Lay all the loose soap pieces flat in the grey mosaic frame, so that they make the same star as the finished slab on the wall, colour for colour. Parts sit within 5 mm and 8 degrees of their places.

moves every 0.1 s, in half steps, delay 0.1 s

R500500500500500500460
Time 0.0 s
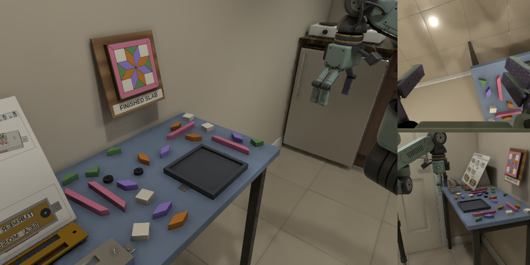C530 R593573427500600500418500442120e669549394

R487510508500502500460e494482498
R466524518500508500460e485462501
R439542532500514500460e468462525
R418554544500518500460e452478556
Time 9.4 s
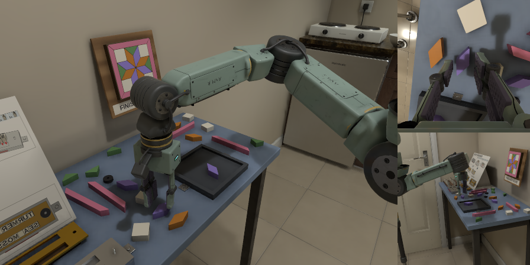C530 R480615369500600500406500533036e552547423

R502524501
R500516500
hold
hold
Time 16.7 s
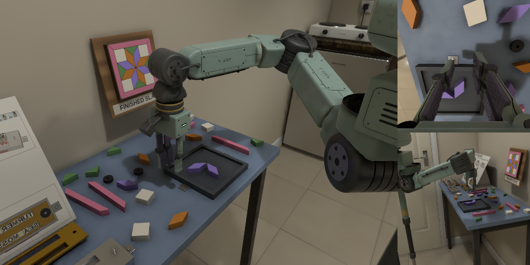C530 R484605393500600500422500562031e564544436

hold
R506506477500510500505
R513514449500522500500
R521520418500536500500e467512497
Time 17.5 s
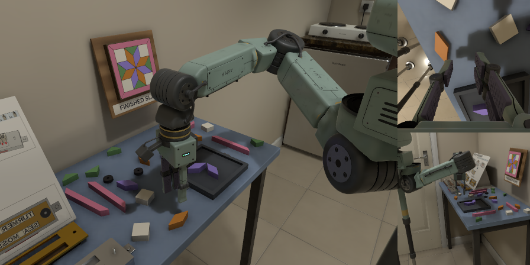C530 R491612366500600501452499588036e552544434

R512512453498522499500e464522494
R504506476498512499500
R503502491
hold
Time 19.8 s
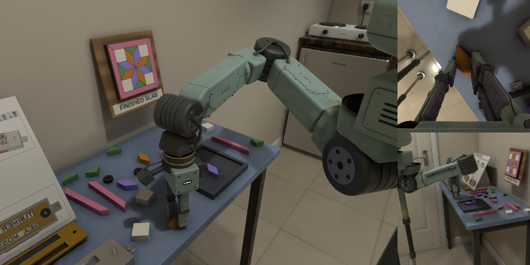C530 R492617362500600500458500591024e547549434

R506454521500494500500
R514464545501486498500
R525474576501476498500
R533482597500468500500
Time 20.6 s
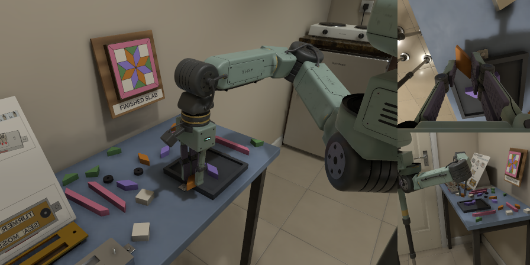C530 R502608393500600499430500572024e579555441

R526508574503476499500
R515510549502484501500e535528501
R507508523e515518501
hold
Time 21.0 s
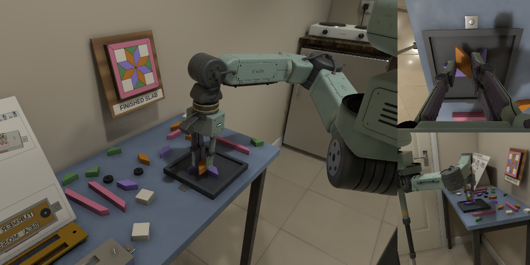C530 R506610404499600500422500562024e588561441

R500500500501500498500
hold
hold
hold
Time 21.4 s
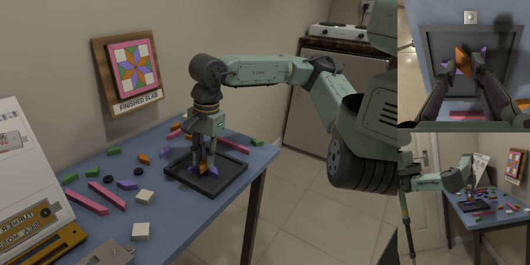C530 R506610404500600500422500562024e587561441

R499502497
R499506497
R499510497
R498512499
R498512499
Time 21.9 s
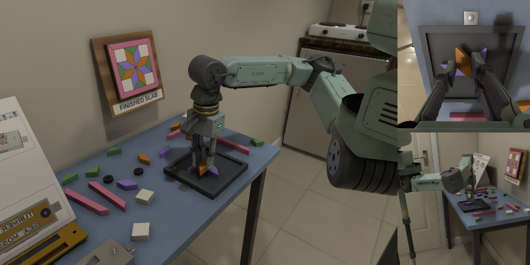C530 R505612404500600500422500562024e587561441

R500510500
R502510501
R503510505
R501508509
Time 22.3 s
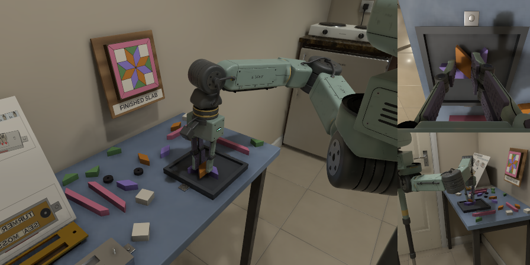C530 R505614404500600500422500562024e587563441

R500500500
hold
hold
hold
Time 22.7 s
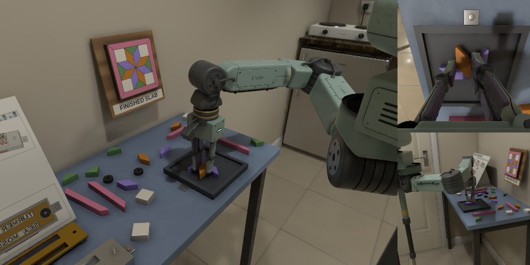C530 R505614404500600500422500562024e587562441

hold
hold
R500498500
R500488500
R500478500499500502500
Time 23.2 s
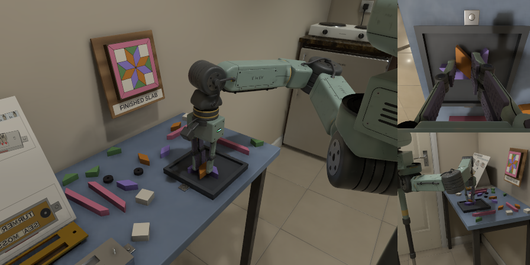C530 R506613404500600500422500562024e587562441

R500478500
R498486499
hold
hold
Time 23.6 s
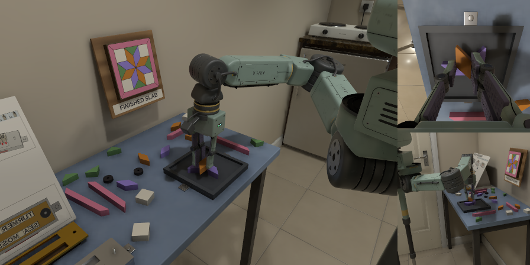C530 R505610404499600500422500562024e587561441

R501500498
hold
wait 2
R499502502
R501504503501500498500
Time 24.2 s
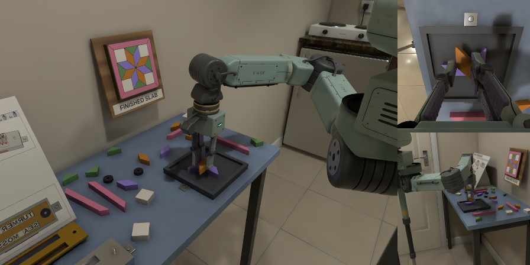C530 R505610404499600500422500562024e587561441

R502508501
R500510500
R500512500
R500512500
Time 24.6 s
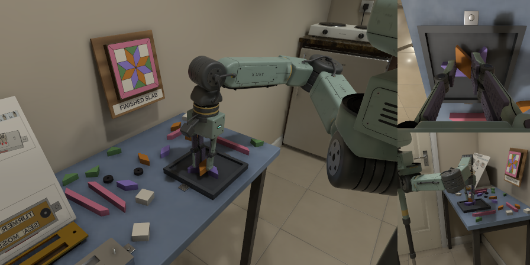C530 R506612404500600500422500562024e587561441

R500512500
R499510502
R502508507
R503504509
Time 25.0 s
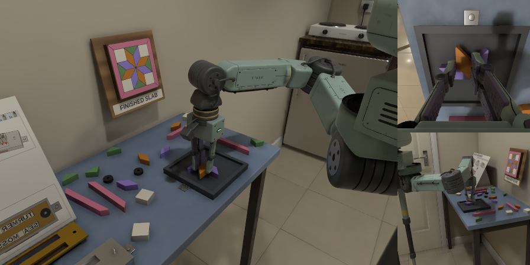C530 R505614404500600500422500562024e588562441

R501500498
hold
hold
hold
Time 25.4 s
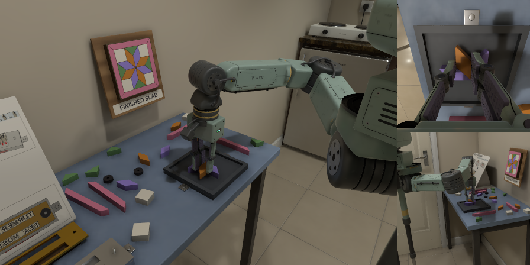C530 R506614404500600500422500562024e587562441

hold
hold
R500488500
R500476500
R498476499
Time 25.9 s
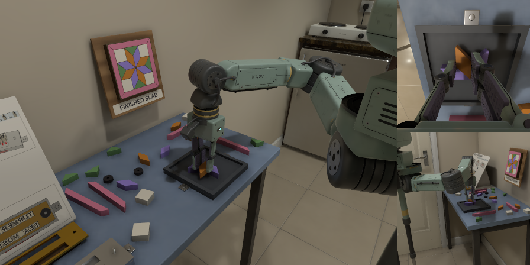C530 R506612404500600500422500562024e587561441

R498486499
hold
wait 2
R499500497
R499502496
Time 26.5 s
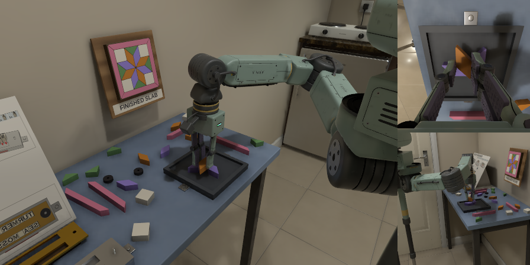C530 R505610404500600500422500562024e587560441

R500502494
R501500496
R500500500
R500506500
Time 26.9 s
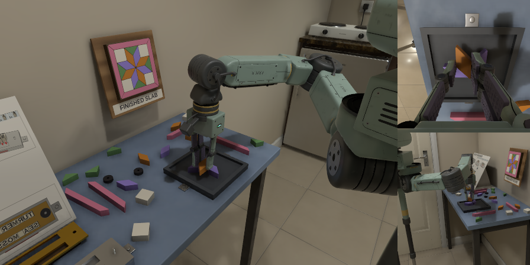C530 R505610403500600500422500562024e587560441

R500510500
R500512500
R500512500
R501510503
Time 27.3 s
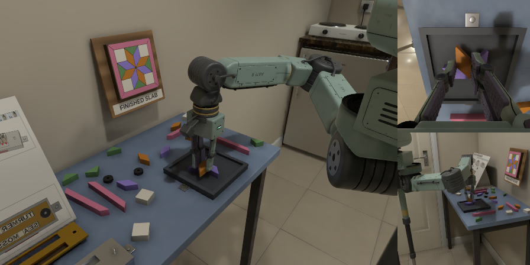C530 R505612403500600500422500562024e587561441

R502508507
R501506509
hold
R501500503
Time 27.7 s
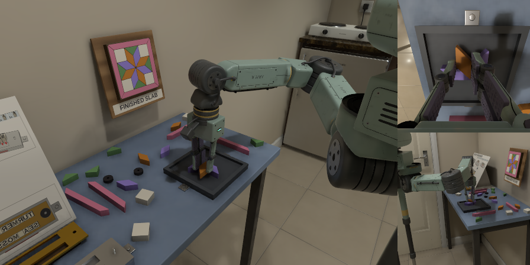C530 R506614404500600500422500562024e588562441

hold
hold
R500500500500498500510
R500500500500498500507
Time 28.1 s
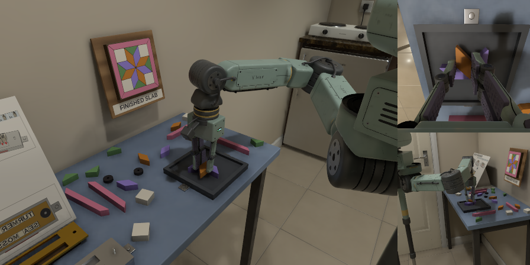C530 R506614404500600500422500562024e588562441

hold
hold
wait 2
R500492500500500500503
R498486499500506500500
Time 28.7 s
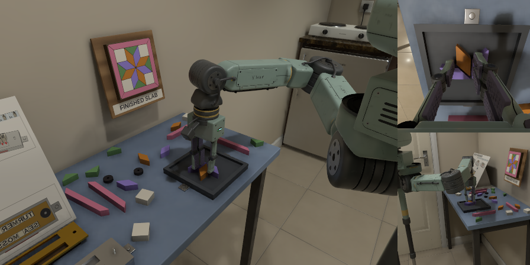C530 R506613404500600500421500562032e588562441

R490484505500530500500
R482490511500556500500
R478494516500572500500
R475498517502578501500
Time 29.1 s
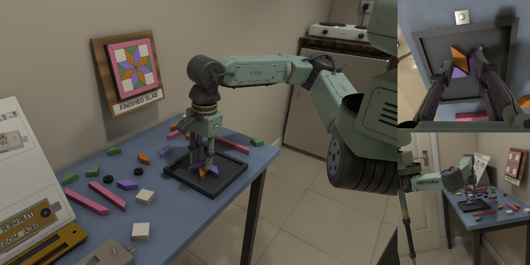C530 R503611406500600500440500580034e586558441

R476500515502574501500
R481500513499566502500
R489500507499540502500
hold
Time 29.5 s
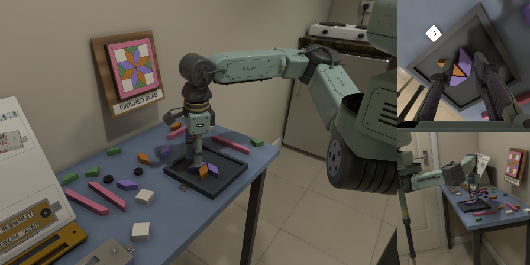C530 R499611409500600500485500599034e584554440

hold
R500500500500500500500
hold
R500502500
R498510499
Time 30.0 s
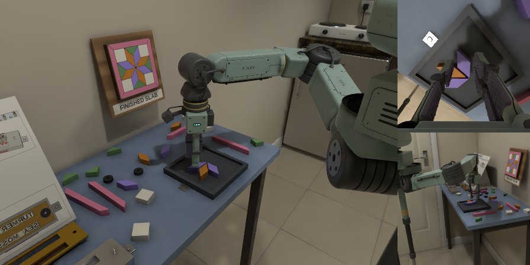C530 R499611409500600500488500599034e584554440

R497518501
R499522502
R500520500
hold
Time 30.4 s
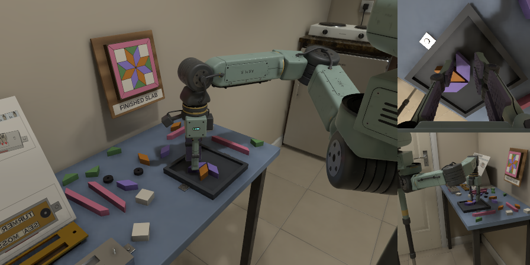C530 R499615409500600500488500599034e583555440

hold
hold
R500500500500500500486
hold
hold
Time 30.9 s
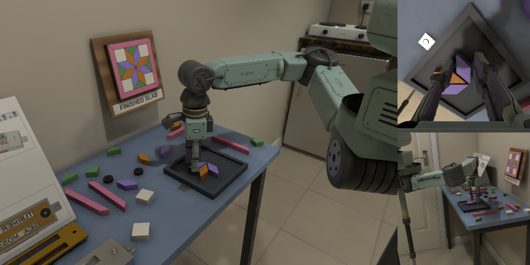C530 R498615409500600500488500599027e583555440

hold
hold
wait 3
R499500497
R498500493
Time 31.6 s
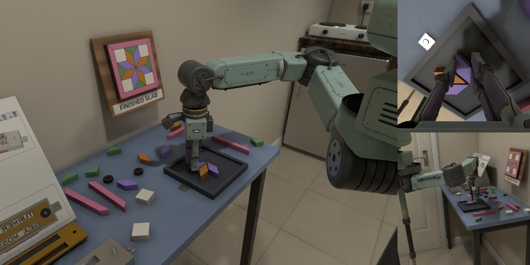C530 R498615409500600500488500599024e583555440

R498500493500502500500
R498500493
hold
hold
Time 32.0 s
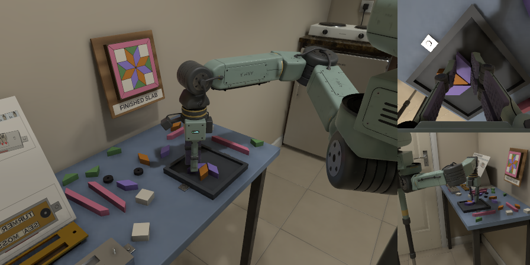C530 R498615408500600500489500599024e582555440

R500500500
hold
R500500500500500500510
hold
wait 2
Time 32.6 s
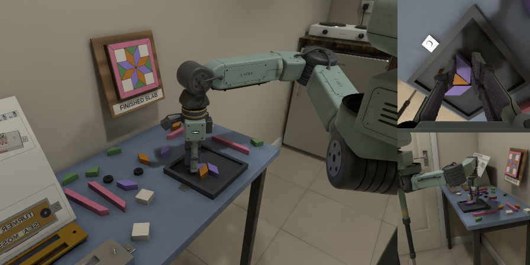C530 R498615408500600500489500599032e582555440

hold
hold
R500488500
R503478499500504500500
R518476498500526500500e518486496
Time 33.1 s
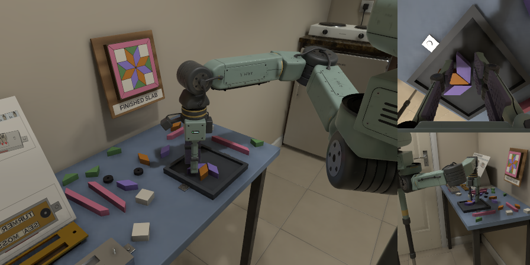C530 R498613407500600500490500599034e583554440

R536484493500552500500e536484493
R549492491500570500500
R554496489500578500500
R552500490500578500500
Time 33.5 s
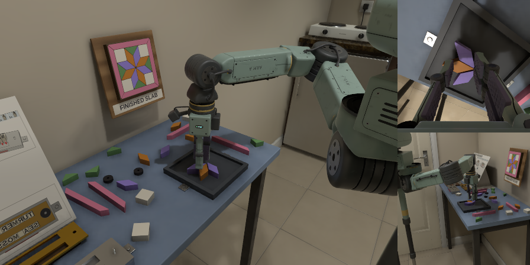C530 R507611406500600501533500594034e592550438

R547500493500572500500
R527500494498542499500
R509500497498516499500
hold
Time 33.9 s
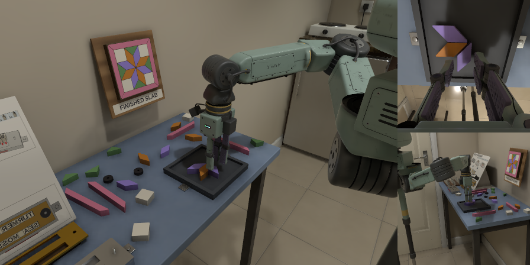C530 R513611405500600500562500578034e598546435

hold
R501510503
R501518503
R499522502
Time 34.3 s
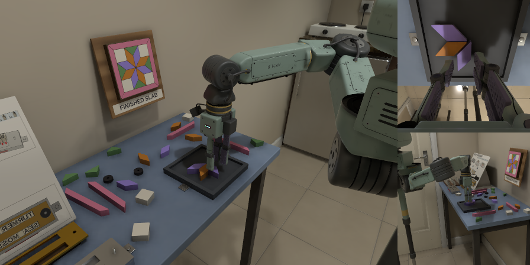C530 R513613405500600500562500578034e598547436

R500520500
R500512500
hold
hold
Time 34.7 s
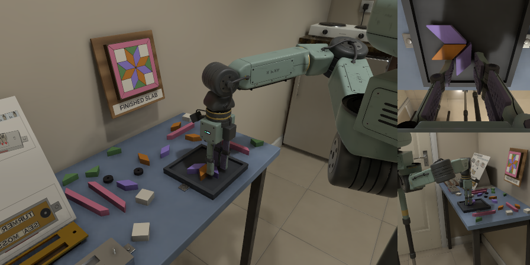C530 R513615405500600500562500578034e598548436

hold
R500500500500500500486
hold
hold
hold
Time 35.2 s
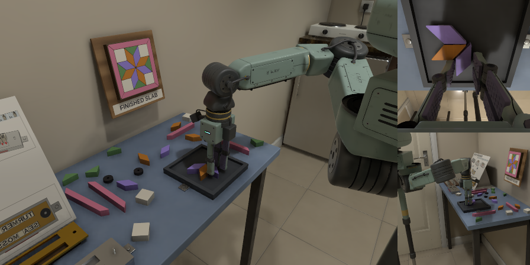C530 R513615405500600500562500578024e598548436

hold
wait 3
R499500497
R498500493
R499500491
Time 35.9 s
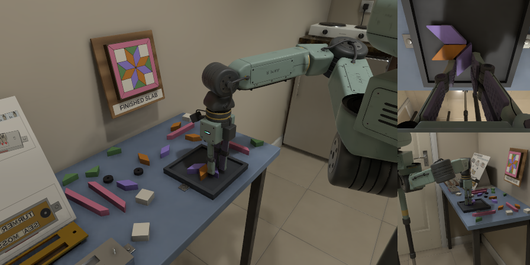C530 R513615404500600500562500578024e598548436

R500500494
R499500496
hold
hold
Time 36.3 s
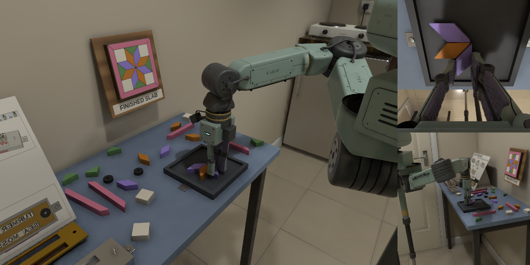C530 R513615403500600500562500578024e597548436

hold
R500500500500500500510
hold
hold
hold
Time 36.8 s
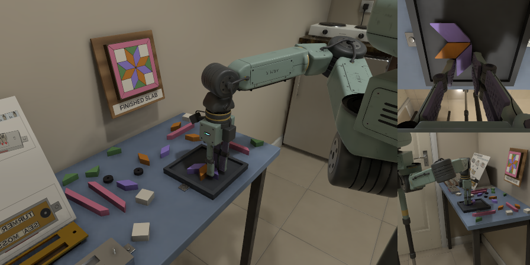C530 R513615403500600500562500578034e597548436

hold
hold
R500486500
R497472503500502500500
R479474518500514500500
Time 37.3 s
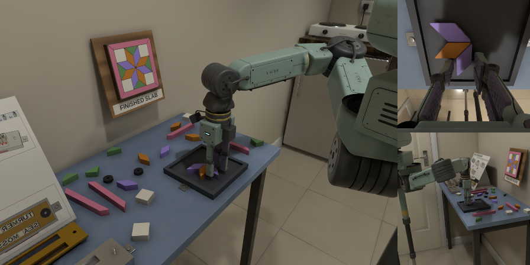C530 R513614403500600500562500578034e597547436

R454486537500528500500
R428496558500546500500
R411496571500558500500e430492508
R402498579500566500500e420496507
